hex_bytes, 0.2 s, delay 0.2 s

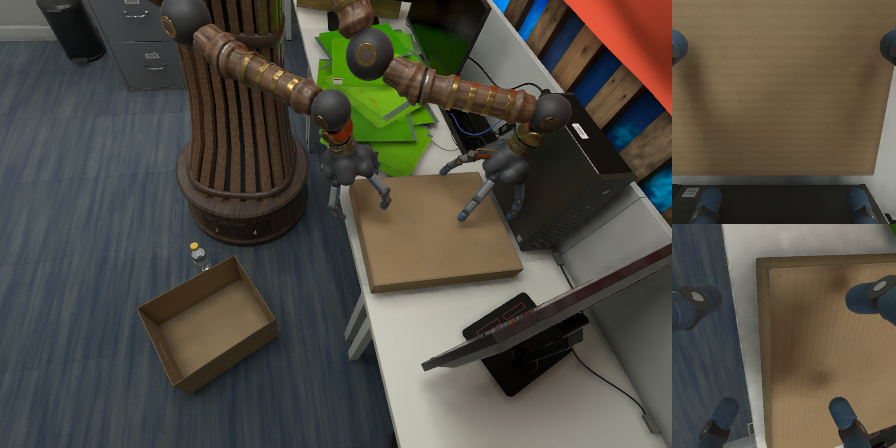R 129 753 577, 33 94 -2, 77 -28 -58, 140, tips 0 -80 179, 79 0 179, 0 79 179, -79 0 179. L 470 759 606, -14 99 -2, -80 -10 59, 195, tips 0 110 179, 110 0 179, 0 -110 179, -110 0 179. Camera 1541, 8 84 53, 100 -9 0

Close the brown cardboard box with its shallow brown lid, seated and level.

7EA7E686880080080048F80080080080080080080080080080080080081D81486F800800800000800800800800800800800800800800800800
